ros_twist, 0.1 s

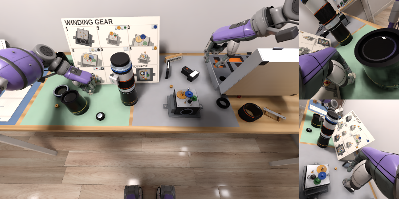R 484 -218 232, 0 0 -100, 62 79 0, 11, tips 15 28 124, 15 66 126, 6 44 74, -10 40 66. L 517 302 18, 0 0 -100, 0 100 0, 0, tips 15 -36 124, 16 -59 126, 7 -43 72, -10 -40 63. Base. Head 0 57. Camera 139 0 522, 54 0 -84, 0 -100 0

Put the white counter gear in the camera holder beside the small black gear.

right_twist: {linear: {x: 0.000, y: 0.000, z: 0.000}, angular: {x: 0.00, y: 0.00, z: 0.00}}
right_gripper: {position: 0.011}
right_thumb: {thumb_x: 0.000, thumb_y: 0.000, thumb_z: 0.000}
right_index: {index_x: 0.000, index_y: 0.000, index_z: 0.000}
right_middle: {middle_x: 0.000, middle_y: 0.000, middle_z: 0.000}
right_ring: {ring_x: 0.000, ring_y: 0.000, ring_z: 0.000}
left_twist: {linear: {x: 0.000, y: 0.000, z: 0.000}, angular: {x: 0.00, y: 0.00, z: 0.00}}
left_gripper: {position: 0.000}
left_thumb: {thumb_x: 0.000, thumb_y: 0.000, thumb_z: 0.000}
left_index: {index_x: 0.000, index_y: 0.000, index_z: 0.000}
left_middle: {middle_x: 0.000, middle_y: 0.000, middle_z: 0.000}
left_ring: {ring_x: 0.000, ring_y: 0.000, ring_z: 0.000}
cmd_vel: {linear: {x: 0.000, y: 0.000}, angular: {z: 0.00}}
head: {pan: 0.00, tilt: 0.00}
